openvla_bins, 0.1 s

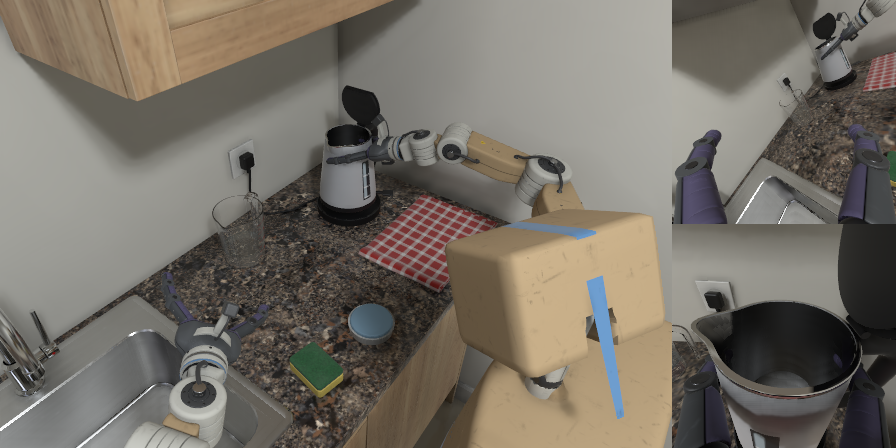R 33 -195 1274, -74 -8 67, 61 -50 62, 120, tips 0 -69 148, 0 67 147. L -192 113 778, -11 -47 87, 88 36 31, 126, tips 0 81 142, 0 -81 143. Camera 829, -1 -78 -62

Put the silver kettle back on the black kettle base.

128 128 128 128 128 128 212 128 128 128 128 128 128 128 128 128 128 128 128 255 128 128 128 128 128 128
